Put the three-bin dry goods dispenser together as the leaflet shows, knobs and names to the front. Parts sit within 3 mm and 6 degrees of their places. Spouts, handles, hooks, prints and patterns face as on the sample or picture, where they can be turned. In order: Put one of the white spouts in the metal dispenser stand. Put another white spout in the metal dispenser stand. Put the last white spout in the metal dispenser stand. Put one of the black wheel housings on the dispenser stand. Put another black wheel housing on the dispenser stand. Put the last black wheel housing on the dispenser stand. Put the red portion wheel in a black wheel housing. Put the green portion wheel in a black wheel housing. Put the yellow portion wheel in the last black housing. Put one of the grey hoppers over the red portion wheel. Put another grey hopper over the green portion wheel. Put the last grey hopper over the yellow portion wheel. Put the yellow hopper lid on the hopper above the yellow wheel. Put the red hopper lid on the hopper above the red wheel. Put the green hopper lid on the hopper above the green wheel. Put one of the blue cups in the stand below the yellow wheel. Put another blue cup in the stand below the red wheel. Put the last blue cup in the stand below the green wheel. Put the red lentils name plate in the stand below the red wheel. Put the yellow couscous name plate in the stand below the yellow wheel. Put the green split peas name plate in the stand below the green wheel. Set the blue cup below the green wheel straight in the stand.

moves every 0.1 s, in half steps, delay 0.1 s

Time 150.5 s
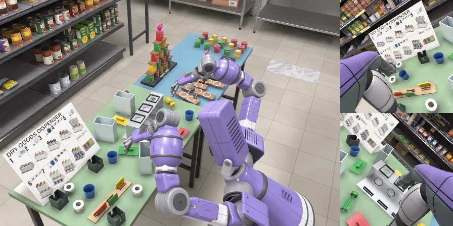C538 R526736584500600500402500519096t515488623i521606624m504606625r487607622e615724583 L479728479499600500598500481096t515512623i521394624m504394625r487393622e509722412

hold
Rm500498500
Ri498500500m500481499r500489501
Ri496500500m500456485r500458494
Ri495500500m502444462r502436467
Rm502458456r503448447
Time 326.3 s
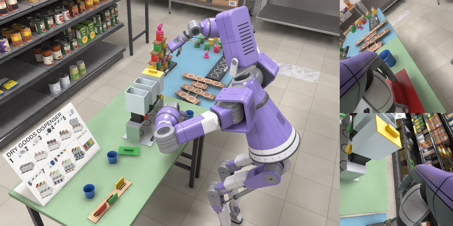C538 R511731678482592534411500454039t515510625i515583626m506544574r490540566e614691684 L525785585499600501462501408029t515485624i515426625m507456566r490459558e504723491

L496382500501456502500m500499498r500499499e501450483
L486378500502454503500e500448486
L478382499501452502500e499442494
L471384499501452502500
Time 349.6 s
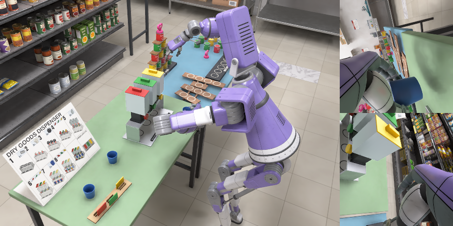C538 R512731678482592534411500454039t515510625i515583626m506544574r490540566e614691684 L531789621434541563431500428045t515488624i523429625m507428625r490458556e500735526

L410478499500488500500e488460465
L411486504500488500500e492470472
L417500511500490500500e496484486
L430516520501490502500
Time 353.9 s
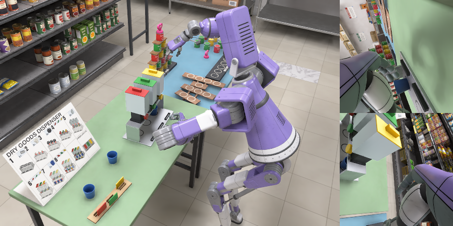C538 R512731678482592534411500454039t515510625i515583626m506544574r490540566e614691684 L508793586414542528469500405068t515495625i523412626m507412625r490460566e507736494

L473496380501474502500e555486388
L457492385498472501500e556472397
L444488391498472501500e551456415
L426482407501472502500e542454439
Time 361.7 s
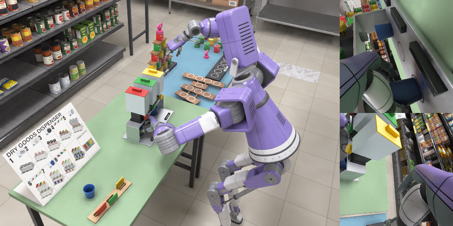C538 R512731678482592534411500454039t515510625i515583626m506544574r490540566e614690684 L467796588410542512487501401046t515486624i523426626m507425625r490457556e505733496

hold
L500502500t501487499i500506499m499507499
Lt500496500i500502500m500502500
Lt500501500i500499500m500499500
Lt500501500i500498500
Lt500501500i500498500m500498500
Lt500502500i500498500m500498500
L509500499t501505500i500493500m500494500r500501501
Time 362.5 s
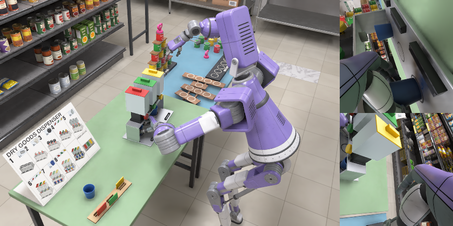C538 R512731678482592534411500454039t515510625i515583626m506544574r490540566e614690684 L467797588410542512487501401050t514488625i524424626m506423626r490457556e505733496

L520498497t501509500i500487500m500489500r500501505
L537496491500498500500t501506500i500489500r500501505
L554494488500496500500t500503500r500501505e503504493
L563494487500494500500r500501505e503508498
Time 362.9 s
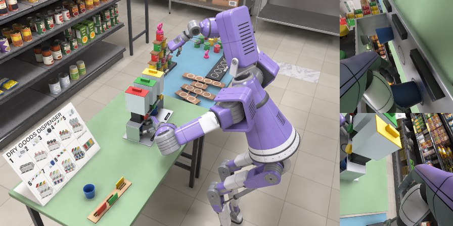C538 R512731678482592534411500454039t515510625i515583626m506544574r490540566e614691684 L475796587410542511488501401069t515496625i524412626m506412626r490459561e505734495

L562492485500490500500t500499500r500501504e504512502
L549494469500484500500r500501503
L532494449500480500500
L516490424500476500500r500500501
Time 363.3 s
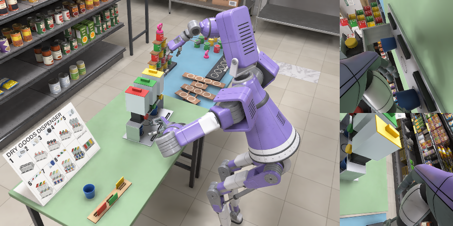C538 R512731679482592534411500454039t515510625i515583626m506544574r490540566e614691684 L486794579409542501499501400069t515495625i524411626m506411626r490460565e507737492

L508488403498474501500
L497488389499470503500e528480435
L484488387501468502500e529472437
L467488389500468500500e534466437
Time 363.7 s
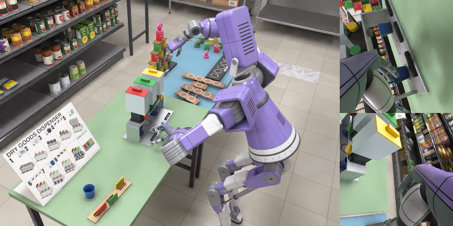C538 R512731678482592534411500454039t515510625i515583626m506544574r490540566e614691684 L486791556411542481521501402069t515495625i524411626m506411626r490460566e514733479

L451490394498468501500e532464442
L437490405498468501500
L423490406498468501500
L417490412500470500500
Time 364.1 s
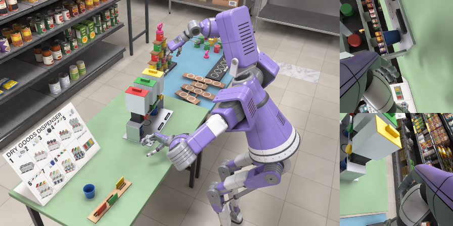C538 R512731678482592534411500454039t515510625i515583626m506544574r490540566e614691684 L475790535417542462541500409069t515495625i524411626m506411626r490460566e521726468

L413490420500470500500
L409492425500470500500
L403492426498470501500
L404492428498470501500e486490511
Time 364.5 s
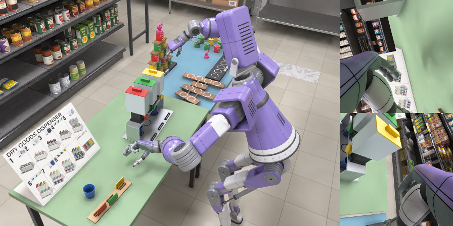C538 R512731678482592534411500454039t515510625i515583626m506544574r490540566e614691684 L456788516428541444561500421069t515495625i524411626m506411626r490460566e523722466

L403494431500470500500
L401494432500470500500
L405496434500472500500
L414496441500476500500
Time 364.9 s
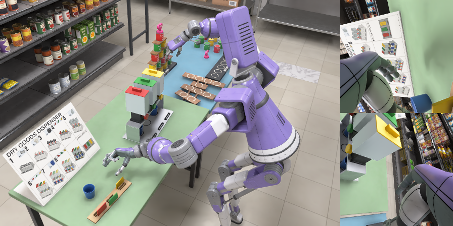C538 R512731678482592534411500454039t515510625i515583626m506544574r490540566e614691684 L432786497445541427580500439069t515495625i524411626m506411626r490460566e518722471

L429500450500478500500
L450506465500484500500
L468512480500490500500
L484518493498494501500e486506523
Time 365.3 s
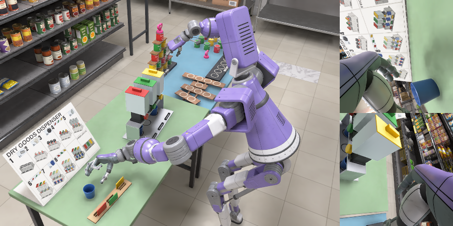C538 R511731678482592534411500454039t515510625i515583626m506544574r490540566e614691684 L421787489454541421586500450069t515495625i524411626m506411626r490460566e513725477

L496522500
L500514500
hold
hold
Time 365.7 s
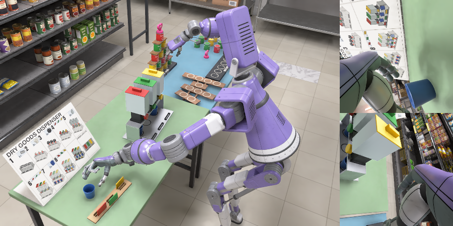C538 R512731678482592534411500454039t515510625i515583626m506544574r490540566e614690684 L420790488455540420587500451069t515495625i524411626m506411626r490460566e512726479

hold
L497510495t500496500i500503500m500505500
L493520488
L488528481m500505500
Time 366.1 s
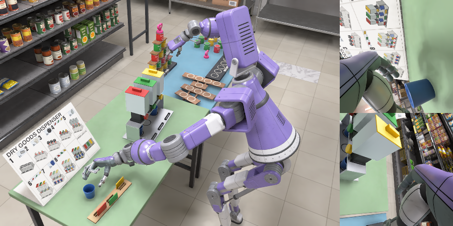C538 R512731678482592534411500454039t515510625i515583626m506544574r490540566e614690684 L419791487456540420587500451065t515493625i524413626m506414626r490460566e512727479

L486530478t500497500i500503500m500505500
L490528480t500497500i500503500m500505500
L493520485t500496500i500503500m500505500
L496512493i500504500m500506500
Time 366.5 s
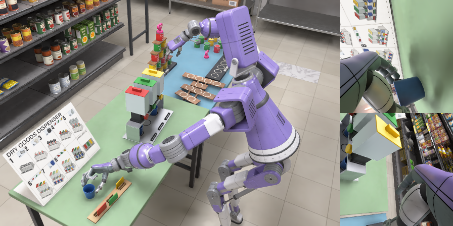C538 R512731678482592534411500454039t515510625i515583626m506544574r490540566e614690684 L417797483455540420587500451056t515489625i524416626m506420626r490460566e511730482

Lt500496500m500506500
Lt500496500i500504500m500506500
Lt500501500i500505500m500500499
Li500506499
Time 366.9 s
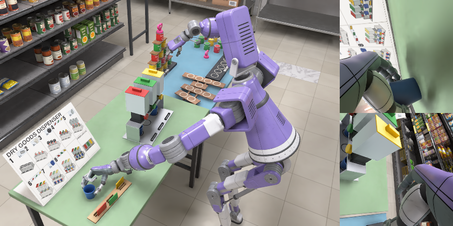C538 R512731678482592534411500454039t515510625i515583626m506544574r490540566e614690684 L416798482455540420587500451050t515488625i524421626m506424626r490460566e511730482

Li500506499
Li500506500
hold
L500498500t500496499i500499500m500501500
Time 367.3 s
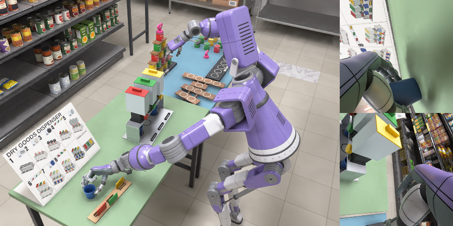C538 R512731678482592534411500454039t515510625i515583626m506544574r490540566e614690684 L416798482455540420587500451049t515489625i524427625m506424625r490460566e511730482

L500490500t500489499i500502499m500503500r500500498
L500478500t501483498i499505499m500506499r500500497
L500456500502504499500t501484498i499508498m500507498
L502438499500510500500t501484498i499510498m500510498r500500497
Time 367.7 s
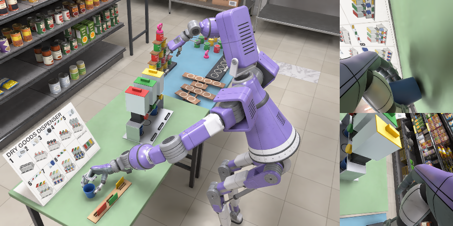C538 R511731678482592534411500454039t515510625i515583626m506544574r490540566e614690684 L416795482455541420587500451046t515486624i524426625m506424625r490460564e512727479

L504430500500514500500r500500497
L510428505500516500500t501484498
L530440522500518500500r500499497
L553456540500522500500
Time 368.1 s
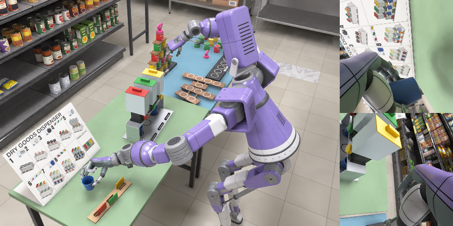C538 R511731678482592534411500454039t515510625i515583626m506544574r490540566e614690684 L420778485445541427580500440045t515486624i524427625m507425625r490459560e519720469

L574472558500524500500
L591484571500526500500t501483498r500499497
L598496575498526501500
L602504581498526501500
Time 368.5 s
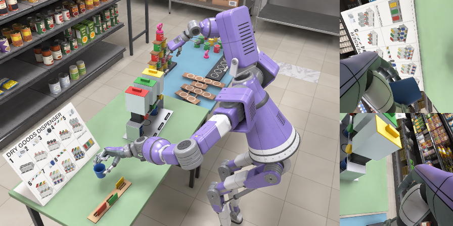C538 R512731678482592534411500454039t515510625i515583626m506544574r490540566e614690684 L438774500432541439567500426045t515486624i524427625m507425625r490458557e528717461

L602508581500526500500
L601512579500526500500
L599514580500524500500
L597516584499524498500
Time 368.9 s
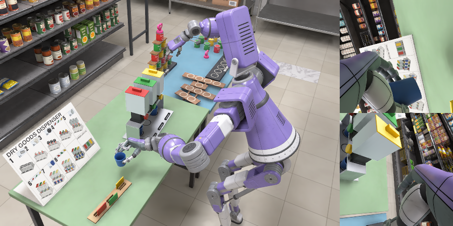C538 R512731678482592534411500454039t515510625i515583626m506544574r490540566e614690684 L457775516422540451553500415045t515486624i524427625m507425625r490458556e530717459

L591516587499524498500e473516521
L591518590502526499500e463520535
L585516596502526499500e456530543
L579516597500526500500e454542552
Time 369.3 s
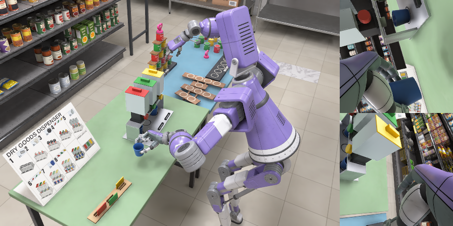C538 R512731678482592534411500454039t515510625i515583626m506544574r490540566e614690684 L477779536415541467536500407045t515486624i524427625m507425625r490458556e523722465

L569516601500524500500e449550567
L563518605500524500500e447550578
L551518609499526498500e453548588
L541518616499526498500e457542595
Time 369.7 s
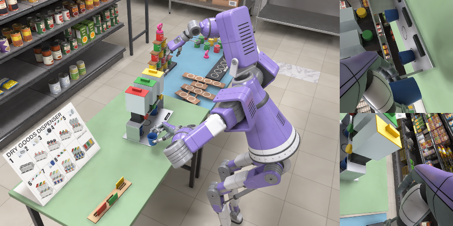C538 R512731678482592534411500454039t515510625i515583626m506544574r490540566e613691684 L491782560410541484518500402045t515486624i524427625m507425625r490458556e512733482

L532520619500526500500e465538599
L524520619502524499500e473532597
L520520612502522499500e479524588
L513516598500522500500
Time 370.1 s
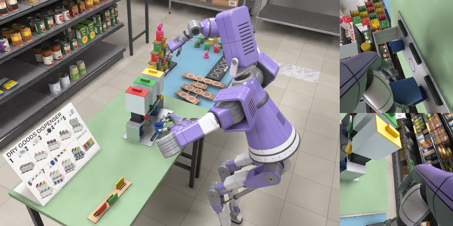C538 R512731678482592534411500454039t515510625i515583626m506544574r490540566e614690684 L497787586409541501499500400045t515486624i524427625m507425625r490458556e505740504

L506512574500518500500
L500510549502512499500
L490512530
L483510511499504498500
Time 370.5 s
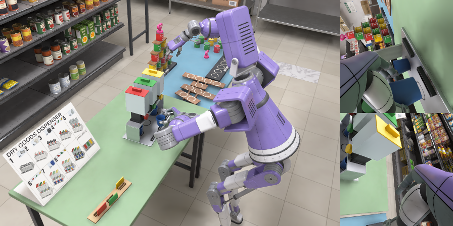C538 R512731678482592534411500454039t515510625i515583626m506544574r490540566e614690684 L498790602409541511488500401045t515486624i524427625m507425625r490458556e504742512

L488506503
hold
hold
hold
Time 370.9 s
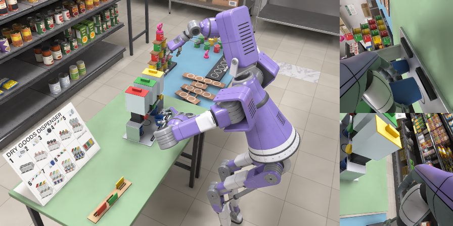C538 R512731678482592534411500454039t515510625i515583626m506544574r490540566e614690684 L496791603410541512487500401045t515486624i524427625m507425625r490458556e504742511

L488502507503500508500
L474506516505500516500e501506516
L457508522503500512500e497498518
L443508526e494490513
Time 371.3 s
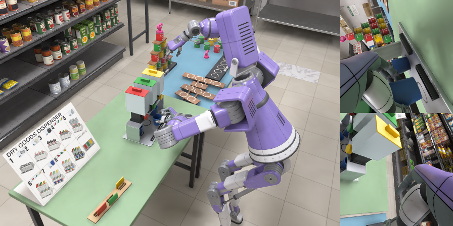C538 R512731678482592534411500454039t515510625i515583626m506544574r490540566e614690684 L488792606407534513487501401045t515486624i524427625m507425625r490458556e504742514

L440508525e494490513
L444510523e495494515
L458512519e498498513
L474514511e501502509
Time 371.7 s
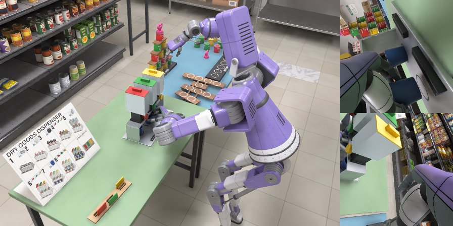C538 R512731678482592534411500454039t515510625i515583626m506544574r490540566e614690684 L478794610407534513487501401045t515486624i524427625m507425625r490458556e503741517

L487514506
L495514503
hold
hold
